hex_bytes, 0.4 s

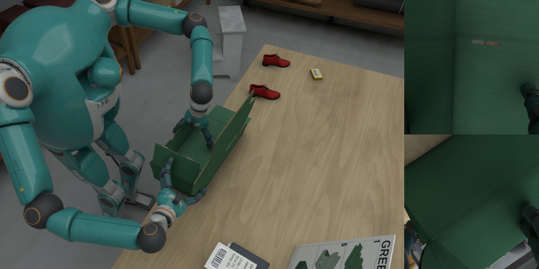R -62 777 506, 31 25 92, -75 -53 40, 125, tips 0 -72 145, 12 70 147, -12 70 147. L -45 844 725, -15 99 6, 86 16 -48, 126, tips 0 72 147, 12 -73 147, -12 -74 146. Base. Camera 1674, -1 75 66, 100 1 0

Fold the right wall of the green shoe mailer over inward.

85888A872A067FA75D21580080080080080080080080080080080080080080080000280082D7EE800800800800800800800800800
